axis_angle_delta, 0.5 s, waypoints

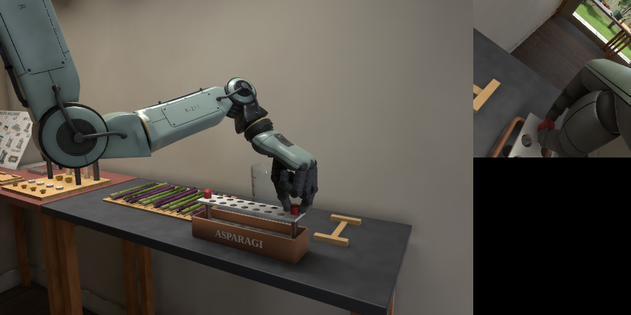R 519 -264 118, 0 -4 -100, 5 -100 4, 3, tips 21 42 148, 21 74 149, 8 54 76, -13 51 68. Base. Camera -129 -569 354, 80 56 -18, 57 -82 0

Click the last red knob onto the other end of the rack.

position: -0.1 0.0 -1.6; gripper: 0.0; thumb: 0.3 2.8 -1.1; index: 0.5 -2.8 -1.2; middle: 0.0 0.0 0.0; ring: 0.0 -0.1 0.0
